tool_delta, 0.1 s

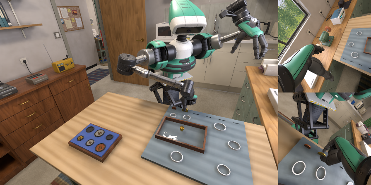R 241 523 691, 0 100 0, 47 0 88, 5, tips 15 32 124, 16 61 125, 6 43 74, -10 40 66, -21 39 60. L 478 201 655, 0 100 0, -40 0 92, 96, tips 15 12 123, 21 -106 124, 4 -106 125, -13 -107 122, -28 -104 102. Base. Camera 564, -4 49 87, 100 8 0

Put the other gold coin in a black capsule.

R500500500500500500498t500503500i500499500m500500500r500501499l500500500 L500500500500500500500 B500500500
